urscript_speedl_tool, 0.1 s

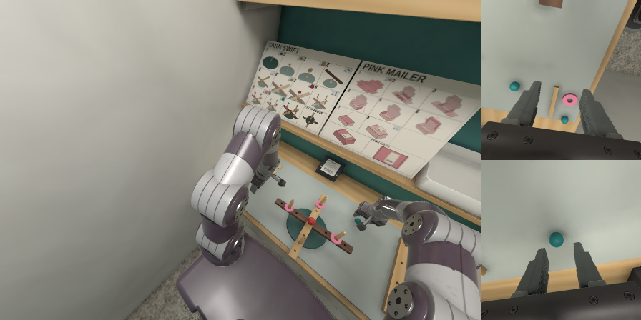R 570 747 296, 21 95 23, -73 -1 69, 38. L 83 677 424, -12 99 11, -67 0 -75, 58. Base. Camera 813, 0 75 66, 100 0 0

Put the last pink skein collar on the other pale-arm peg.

speedl(in_tool([0.000, 0.000, 0.000, 0.00, 0.00, 0.00]), a=5) # right
rq_move(151) # right
speedl(in_tool([-0.174, 0.014, 0.157, -0.32, 0.00, -1.79]), a=5) # left
rq_move(98) # left
set_base([0.000, 0.000, 0.00])
